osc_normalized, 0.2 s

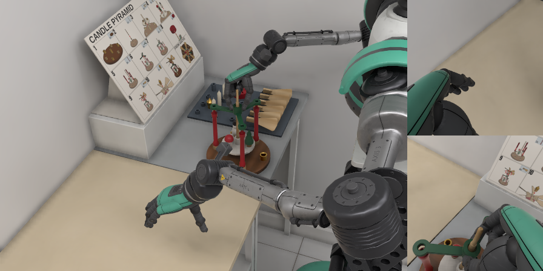R 428 -143 203, -7 38 -92, 98 18 -1, 12, tips 15 27 124, 16 63 125, 7 45 62, -10 43 56, -22 41 51. L 406 358 227, -1 0 -100, -100 0 1, 96, tips 15 12 123, 21 -106 124, 4 -106 125, -13 -107 122, -28 -104 102. Base. Camera 45 1028 1075, 31 -72 -62, -93 -35 -6

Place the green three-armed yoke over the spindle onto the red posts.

[0.001, 0.000, -0.030, 0.000, 0.000, 0.000, 1.00, 0.000, 0.000, 0.000, 0.000, 0.000, 0.000, 0.000, 0.000, 0.000, 0.000, 0.000, 0.000, 0.000, 0.000, 0.000, 0.000, 0.000, 0.000, 0.000, 0.000, 0.000, -1.00, 0.000, 0.000, 0.000, 0.000, 0.000, 0.000, 0.000, 0.000, 0.000, 0.000, 0.000, 0.000, 0.000, 0.000, 0.000, 0.000, 0.000, 0.000]
